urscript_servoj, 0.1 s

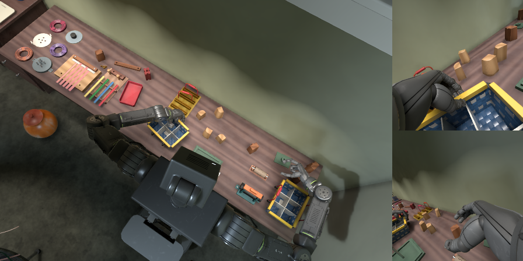R joints 10 63 -10 86 124 -64 -10, 469 -330 262, -21 79 -57, 96 26 0, 46, tips 13 10 105, 20 69 106, 5 69 106, -8 34 55, -18 33 50. L joints 10 61 -41 107 50 -33 31, 444 245 91, -5 -29 -96, -98 21 -2, 6, tips 13 -30 105, 20 -49 105, 5 -49 105, -8 -35 47, -18 -35 43. Torso joints 847. Base. Camera -28 -17 1370, 35 12 -93, 54 -84 10
servoj([0.1734, 1.1038, -0.1805, 1.5068, 2.1613, -1.1188, -0.1723]) # right
rq_move(110) # right
set_thumb([0.013, 0.010, 0.105]) # right
set_index([0.020, 0.069, 0.106]) # right
set_middle([0.005, 0.069, 0.106]) # right
set_ring([-0.008, 0.034, 0.055]) # right
set_little([-0.018, 0.033, 0.050]) # right
servoj([0.1815, 1.0709, -0.7151, 1.8746, 0.8677, -0.5824, 0.5497]) # left
rq_move(234) # left
set_thumb([0.013, -0.030, 0.105]) # left
set_index([0.020, -0.049, 0.105]) # left
set_middle([0.005, -0.049, 0.105]) # left
set_ring([-0.008, -0.035, 0.047]) # left
set_little([-0.018, -0.035, 0.043]) # left
set_torso([0.847])
set_base([0.000, 0.000, 0.0000])

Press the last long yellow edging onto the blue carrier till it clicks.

servoj([0.1792, 1.1030, -0.1842, 1.5070, 2.1581, -1.1188, -0.1677]) # right
rq_move(108) # right
set_thumb([0.013, 0.009, 0.105]) # right
set_ring([-0.009, 0.034, 0.055]) # right
set_little([-0.018, 0.033, 0.049]) # right
servoj([0.1793, 1.0529, -0.7334, 1.8382, 0.8747, -0.5556, 0.5161]) # left
rq_move(255) # left
set_thumb([0.017, -0.064, 0.087]) # left
set_index([0.017, -0.032, 0.097]) # left
set_middle([0.004, -0.032, 0.096]) # left
set_ring([-0.008, -0.036, 0.047]) # left
set_little([-0.018, -0.034, 0.044]) # left
set_base([0.000, 0.000, -0.0003])
